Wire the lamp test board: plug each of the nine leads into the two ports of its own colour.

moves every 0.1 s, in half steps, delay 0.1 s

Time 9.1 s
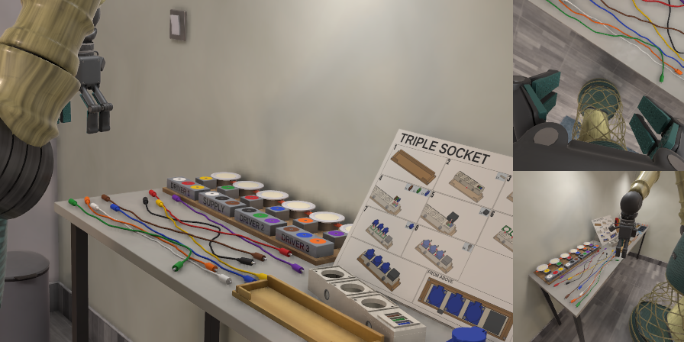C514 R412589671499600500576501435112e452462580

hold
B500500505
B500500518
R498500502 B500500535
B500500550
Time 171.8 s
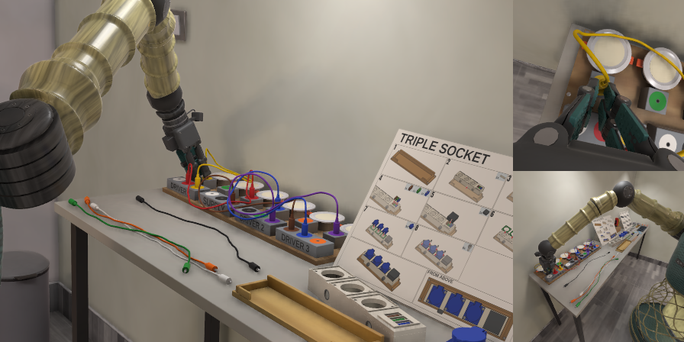C514 R467637779536590524556500417011e444524661

hold
hold
hold
hold
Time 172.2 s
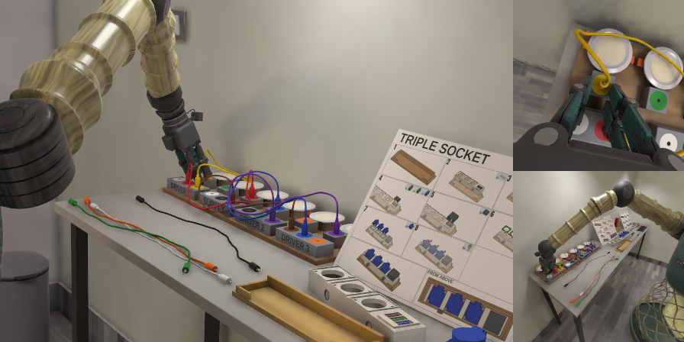C514 R467636779535590524557500417028e445524661

R500494498
R498488498
R494478496
R490470493
R486456493502506504500e505468482
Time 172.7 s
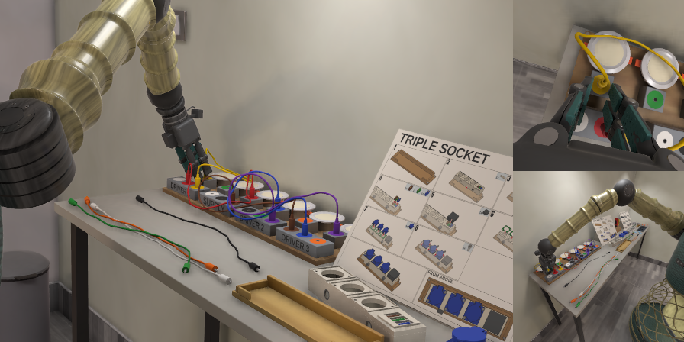C514 R466634778535590524556500417028e444522660

R484444493505512510500
R484434493507520516500
R484430495509526523500
R484426497511528525500
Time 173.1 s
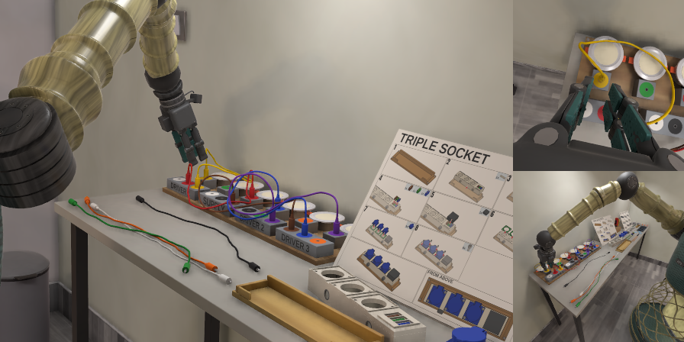C514 R463623777531592525549507413028e446514656

R486426497511528525500
R488426497509528525500e532470472
R490426497508526527500e536472470
R486428495510526527500e528466468
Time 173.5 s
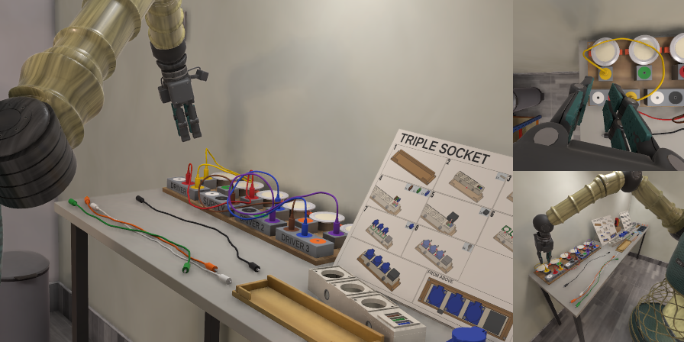C514 R460606776520595526527520406028e451506650

R477436487510526527500
R461454476510526527500
R454472467508526527500
R450492463508524529500
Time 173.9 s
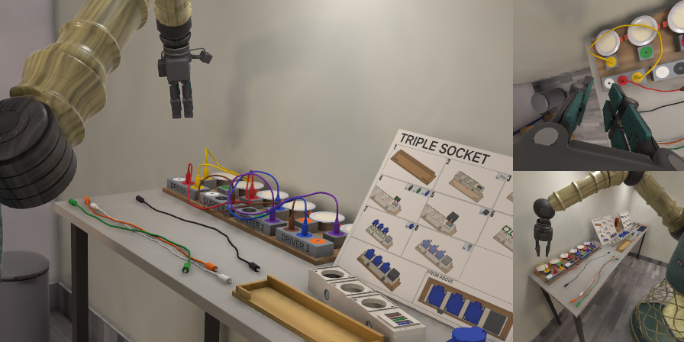C514 R455593773506595531503531405028e455497642

R450506461510524529500
R450516461510524529500
R450520461508524529500
R454526463508522531500e532488472
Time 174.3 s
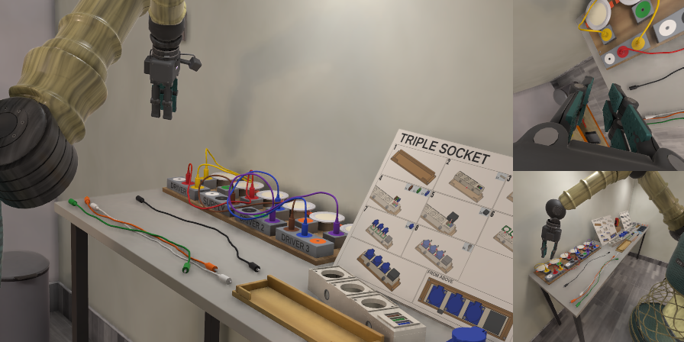C514 R444593765493592538479536409028e457489634

R460532466510522531500e540496474
R466540468510522531500e543504482
R468546470510520531500
R473554476510520531500
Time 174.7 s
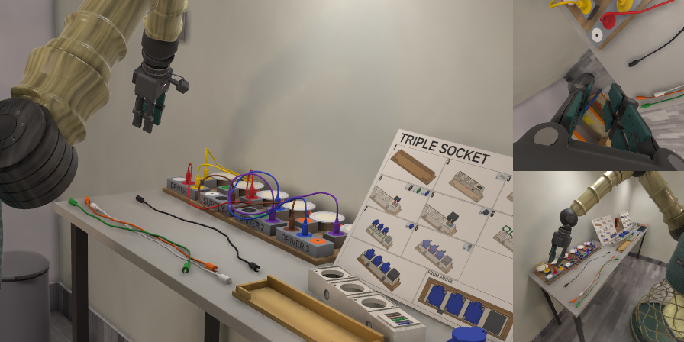C514 R435600757480586547455535418028e464487629

R483562481510520533500
R493564488512518533500
R498568492512516533500
R502568494512516533500
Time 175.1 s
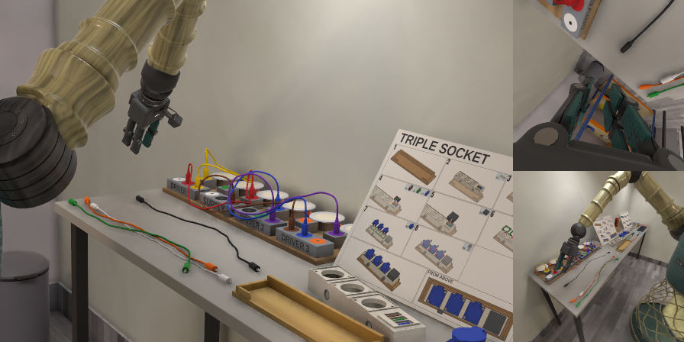C514 R431613753469576557436528428028e477496629

R504570494512516533500
R506566496512514535500
R506560496514514535500
R510550497516514535500
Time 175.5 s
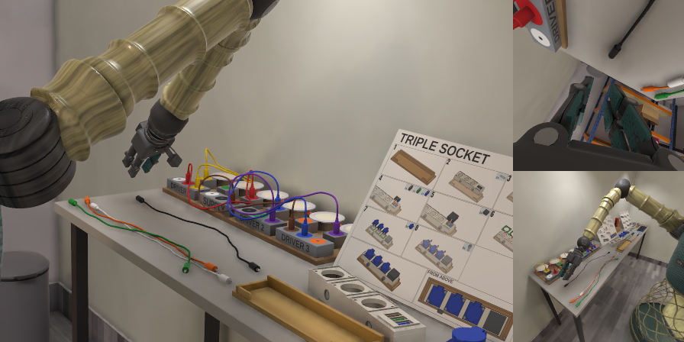C514 R432627752460562567423516439028e500519628

R508538496514512533500e596656460
R508526496512508527500e570634464
R504514498511504521500e552606465
R502508498e527566482
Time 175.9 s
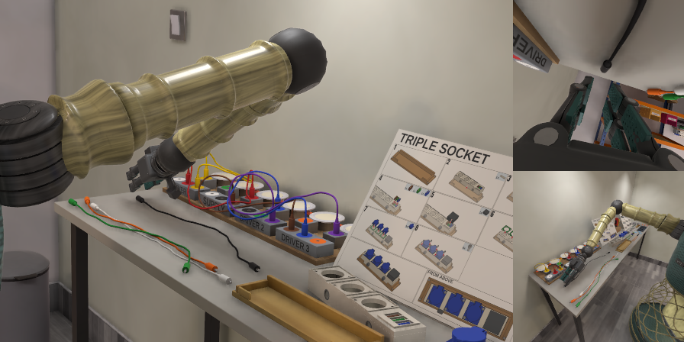C514 R434636752454545576415503447028e519549622

hold
R498498500502500500500
R498500500
hold
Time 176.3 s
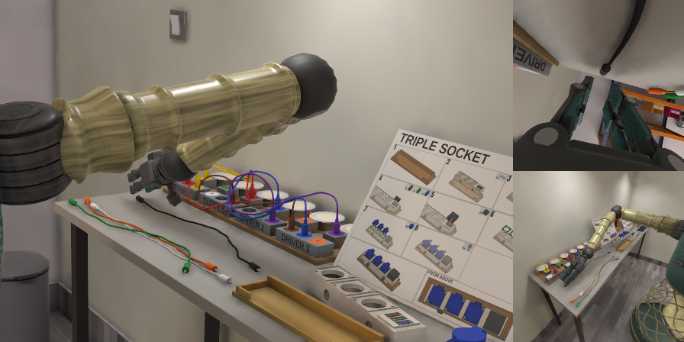C514 R435637751453541578414500448028e522557619

R500502500500500500490
R502508502
R504516502
R502522500
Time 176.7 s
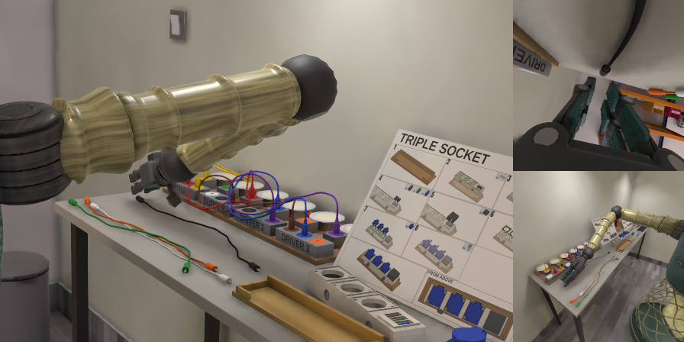C514 R435637751453541578414500448017e522558619

R500524500
R500516500
R500510500
R500504500
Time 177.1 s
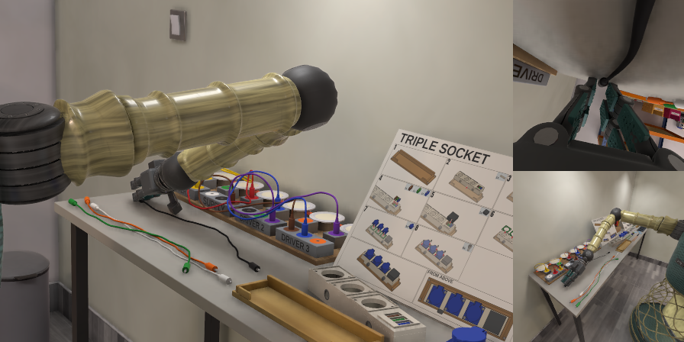C514 R435642752453541578414500448018e523562619

hold
R498502500500500500482
hold
hold
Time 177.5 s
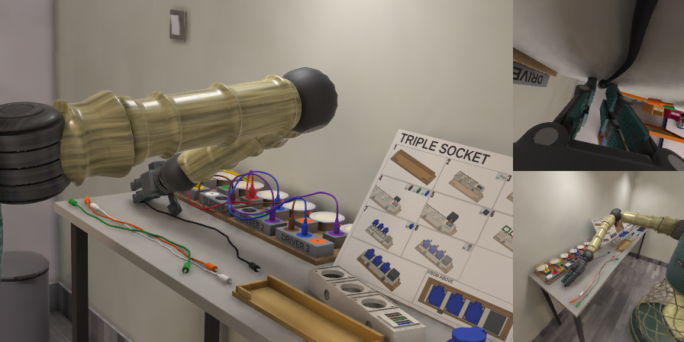C514 R435643752453541578414500448017e523563619

hold
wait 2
R500496500
R500492500
R500480502498496494500
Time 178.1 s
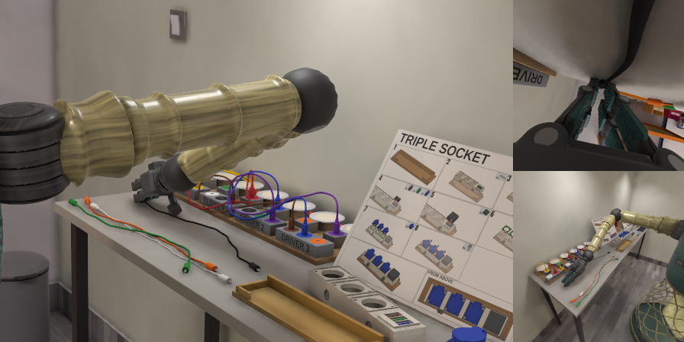C514 R435643752453541578414500448011e523563619

R500470502497490488500
R500458502495484480500
R502452502494480472500
R510444499492478469500
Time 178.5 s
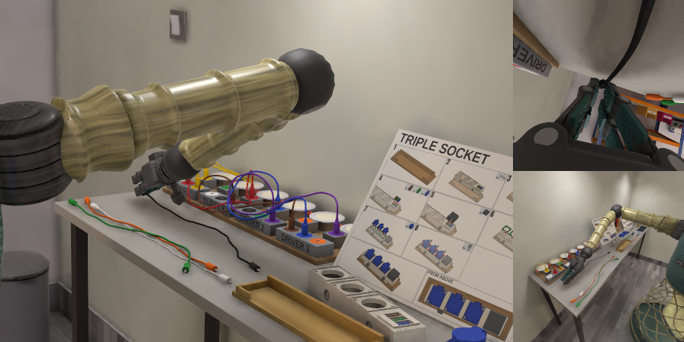C514 R435637752451546574418506442011e520552620

R514440497492478469500
R518442495492478469500
R520446493492478467500
R527452490492478467500e466424492
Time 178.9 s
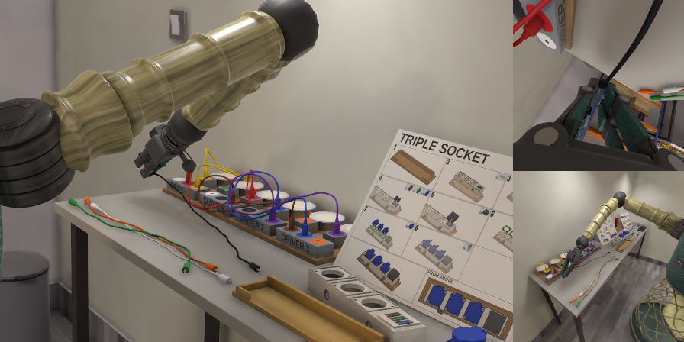C514 R438625751452560564432520430011e512529621

R533458486492478469500e477440485
R539466482494478470500
R539474478494478470500
R539478478492478469500
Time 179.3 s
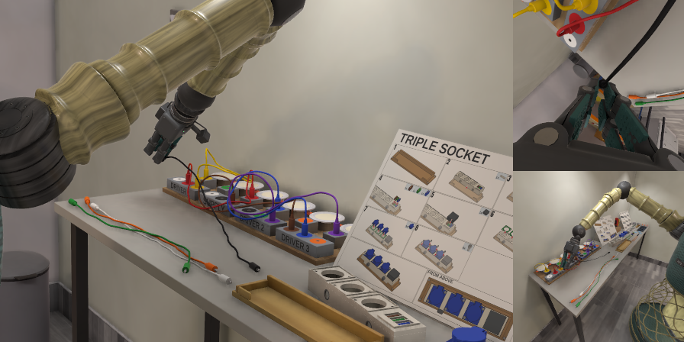C514 R445616748457573553450530419011e506515619

R541482476492476469500
R541486476492476469500
R542490474492478469500e482470493
R541492476494478470500
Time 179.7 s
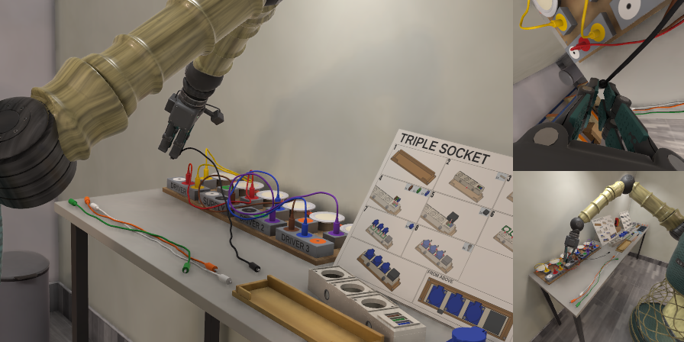C514 R454612743467584542472534410011e502507616

R542494474494478470500
R542496474492478469500
R542498474492478469500
R540498474492478469500e478474497
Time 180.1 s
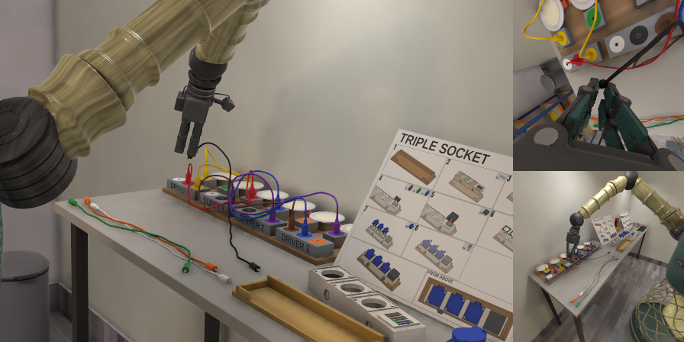C514 R464610738480592534495534406011e499501614

R542500472494478470500e480476497
R542502474494478470500e476474497
R540510474492478469500e472476504
R529524484492478469500e465482518
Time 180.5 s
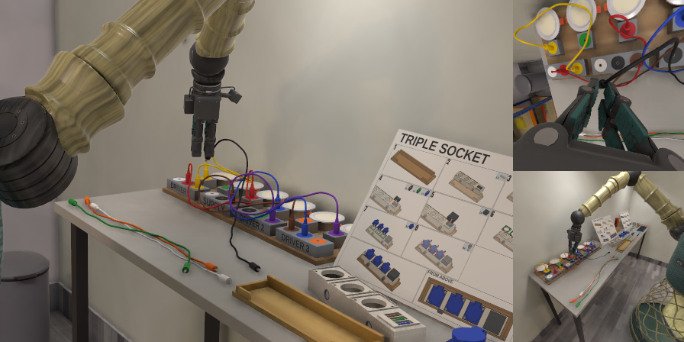C514 R473610732496596528518528406011e494495613

R520540495494478470500e454490533
R510552503494478470500e443496549
R504556506494478470500e437500554
R502554506494478470500e433500556
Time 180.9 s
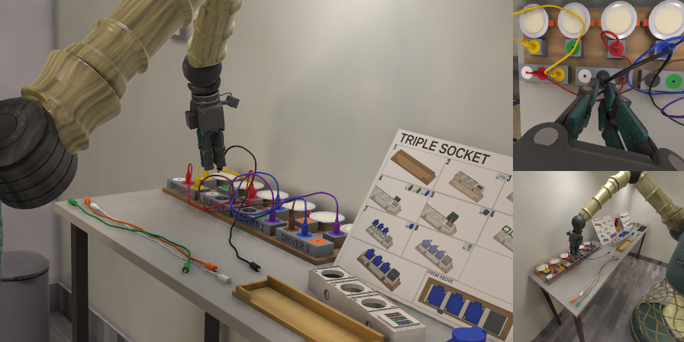C514 R478618730514596524539517409011e486493619

R500550504494478470500e431502554
R500540504495482476500
R502532502497488482500
R502520502
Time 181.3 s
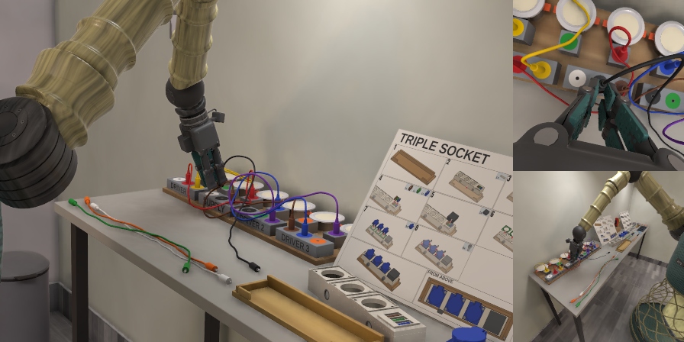C514 R479629731530593523554503416011e472494630

R500512500498498498500
R500506500
R502502500500500500500
R500500500
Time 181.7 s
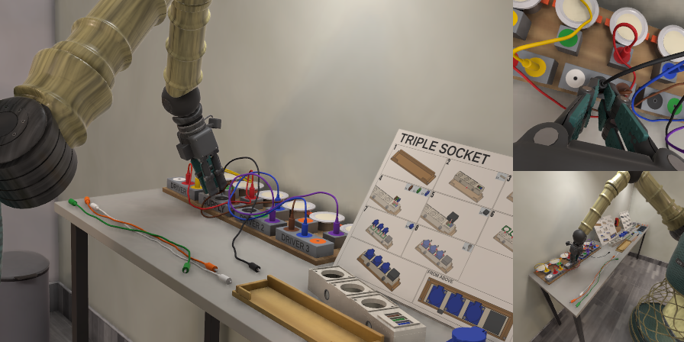C514 R479632732533592523557500418011e469494633

R498500500
hold
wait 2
R500502500
hold
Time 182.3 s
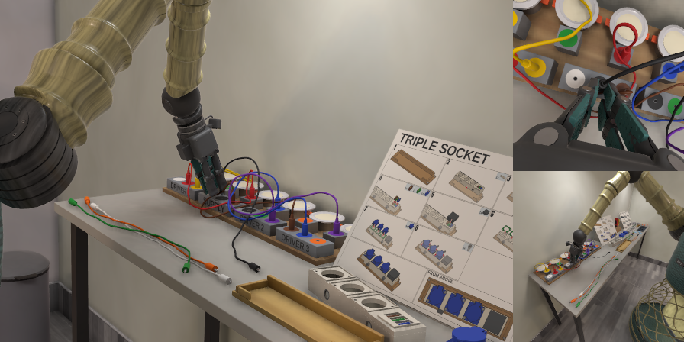C514 R479632732533591523557500418011e469494633

R500500500
hold
hold
R500504500
R500506500
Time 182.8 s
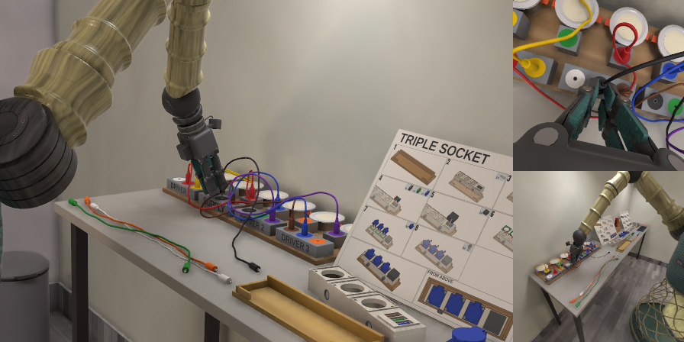C514 R479632732533591523557500418011e469494633

R500512500
R498516500
R500518500
R500520498
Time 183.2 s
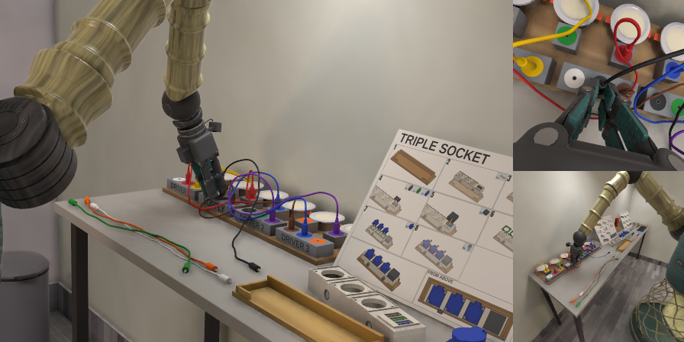C514 R479634732533591523557500418011e468495635

R500526498
R500530500
R500528500e516520507
hold
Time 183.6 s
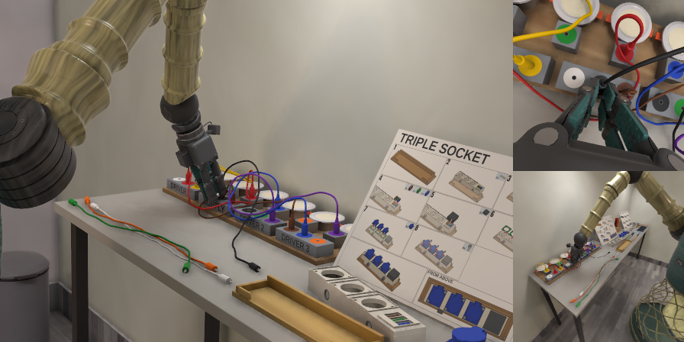C514 R479636732535591524557500418011e465496636

hold
hold
R500510500
R500500500
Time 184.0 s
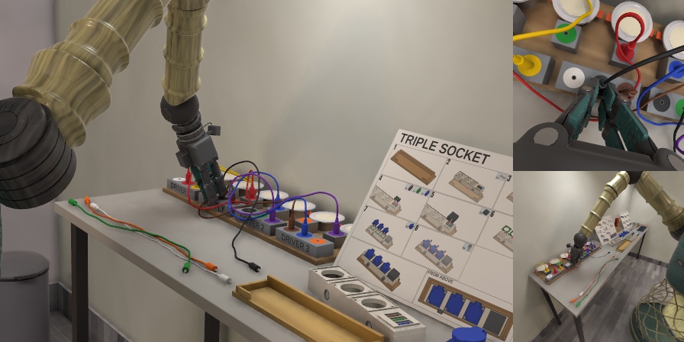C514 R479636732534591524557500418011e467496636

R500498500
hold
hold
hold
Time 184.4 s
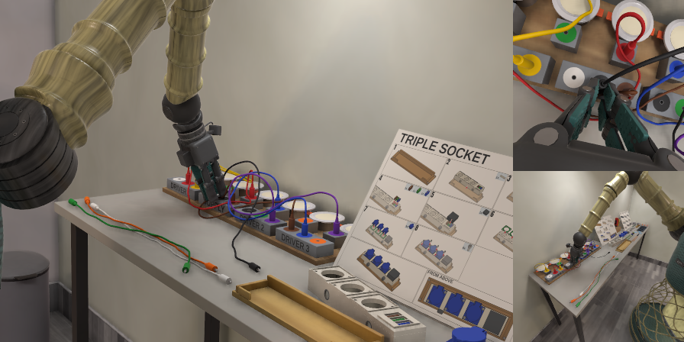C514 R479636732533592523557500418011e468496635

hold
R498496500
hold
hold
R500498500
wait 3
R500500500500500500500
hold
hold
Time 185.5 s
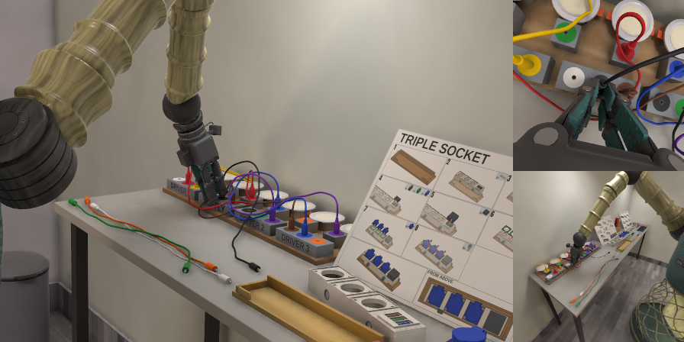C514 R479636732533592522557500418011e469497635

hold
R500500500500500500516
hold
R500500500
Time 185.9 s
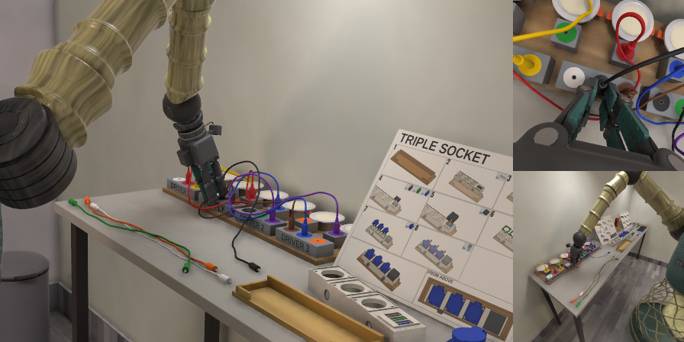C514 R479635732533592522557500418024e469497635

hold
R498498500
R496492498
R494482496
R492466494502500498500
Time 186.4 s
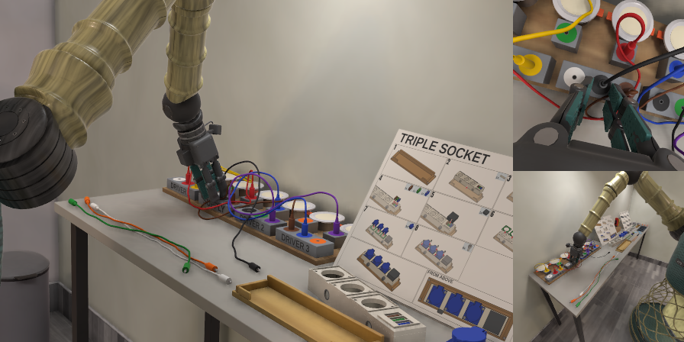C514 R479635732533592522557500418027e469496635

R488452491500500498500
R485436489492496498500e510472467
R485422487486490497500e522472459
R487410487478484497500e522474459
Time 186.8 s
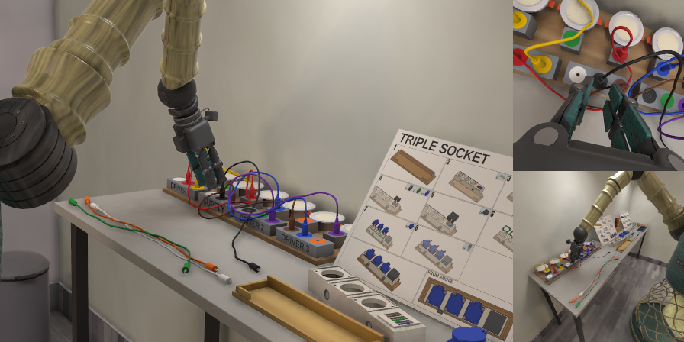C514 R477625730534592522558498419028e468490630

R487402487472480496500e520478463
R487398485470478496500e516480467
R493402478470478498500e514480469
R507424452470478498500e520480463
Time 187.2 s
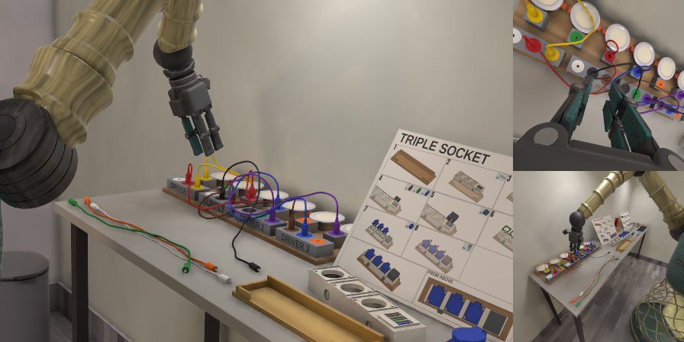C514 R474604727534594510569483429028e472485621

R518448425468478500500e527480453
R523470409468478500500e533484452
R528484403468480500500e535488452
R528496403468480502500
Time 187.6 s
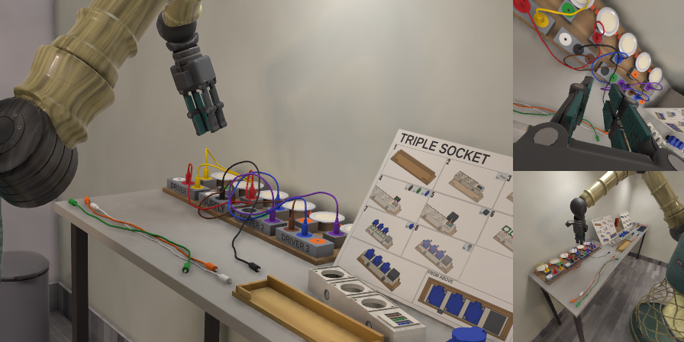C514 R477592713534594495579469447028e478480611

R528502403466480504500
R529506406466480504500e532500464
R531508406466480504500e534502466
R531512406468482504500e532504468
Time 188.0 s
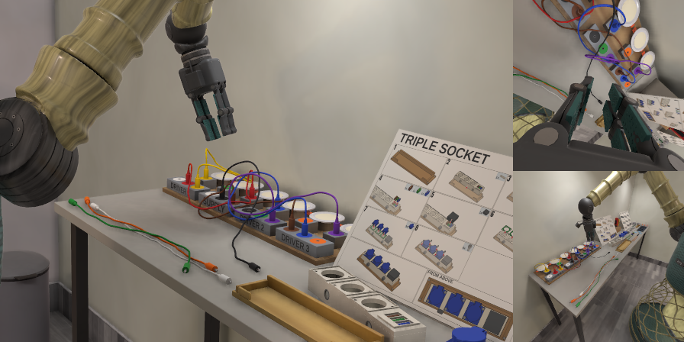C514 R484592692534591479586460468028e485479602

R529514406468482504500e528504470
R527516407466482506500e528508474
R529518410466482506500e527510478
R529524412466482506500e525512481
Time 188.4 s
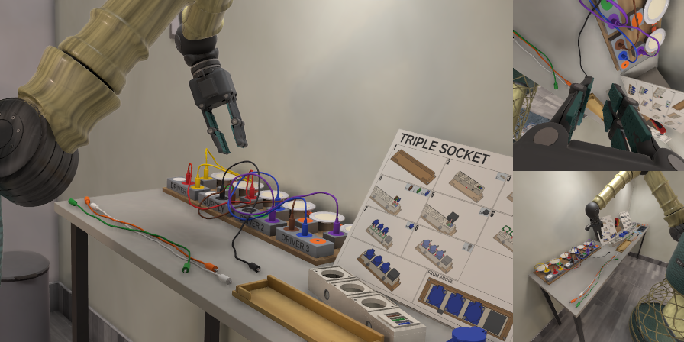C514 R490594672535586463591459490028e492480594

R529528414466482506500e525514487
R527534415466484506500e524518493
R527542421466484506500e524522503
R524556431465484508500
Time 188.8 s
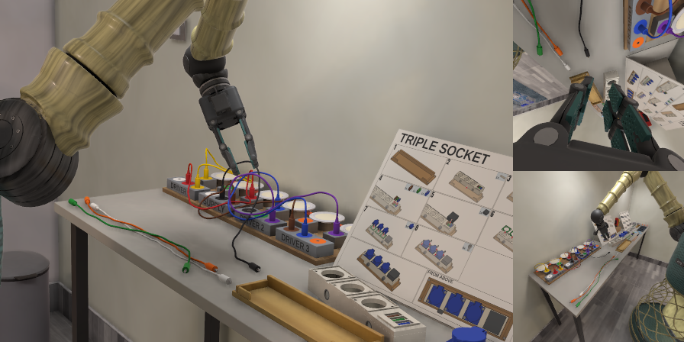C514 R497600653538577448592463512028e497482591

R521570443465484508500
R514582463465484508500e514552565
R507590480467484508500e511566581
R504588496467484508500e503572588
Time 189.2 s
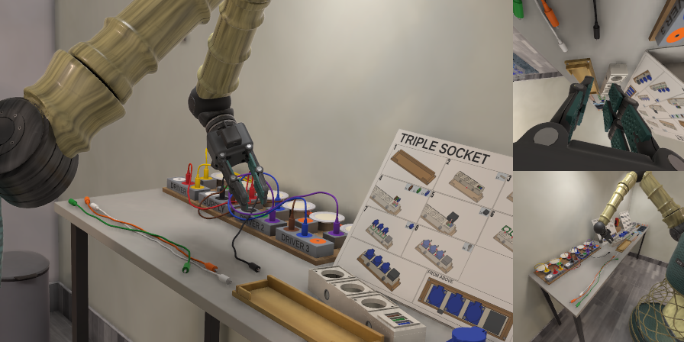C514 R501615641541564435591474532028e501491599

R504580504467486508500e495572590
R502566508467486508500e489568582
R500552508469486508500e488560567
R500534506477488509500
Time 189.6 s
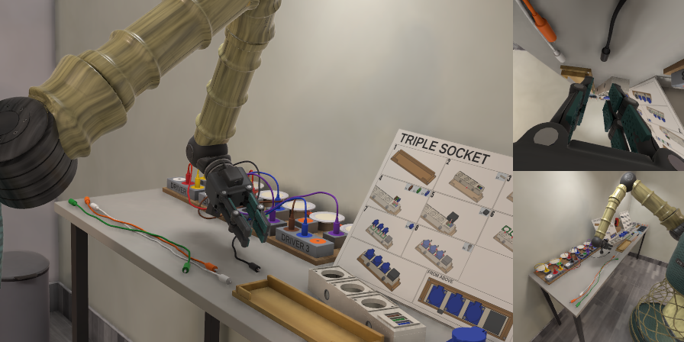C514 R502632641545549425588490546028e500506618

R502518504484492505500
R500508500492496502500
R498502500
hold
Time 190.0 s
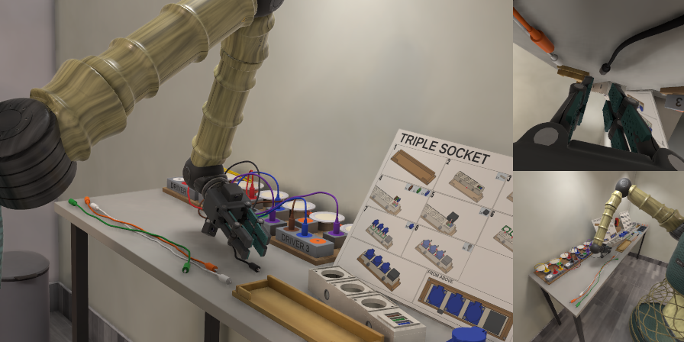C514 R503638642548541422585500552028e498513625

hold
R498510498500502500490
R498520496
R498524496
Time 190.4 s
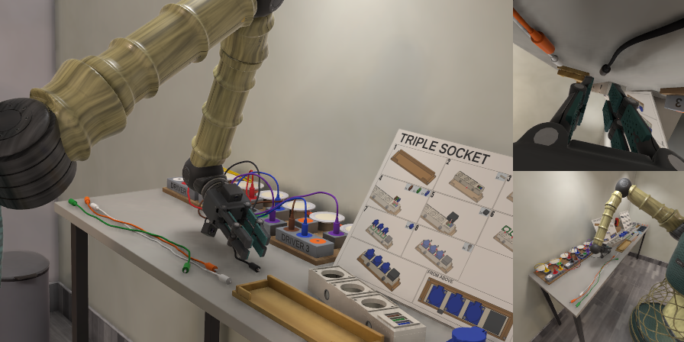C514 R502638642547541422586500552023e498514626

R500522498
R498516500
R498512500e506512502
hold
